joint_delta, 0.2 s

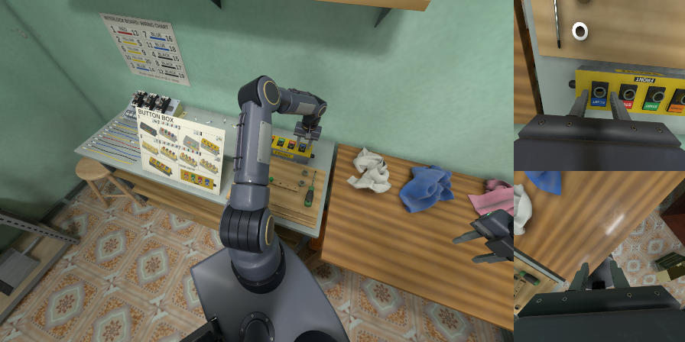R joints -6 37 18 79 -30 75 35, 523 -117 1036, 0 0 -100, -8 -100 0, 39. L joints 45 48 27 71 -44 62 -147, 512 481 861, 0 0 -100, -64 77 0, 40. Torso joints 530. Base. Head 60 55. Camera 10 64 1532, 29 49 -82, 86 -50 0

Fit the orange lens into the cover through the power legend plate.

R500500500501500500500500 L506449509524522526532500 B500500500
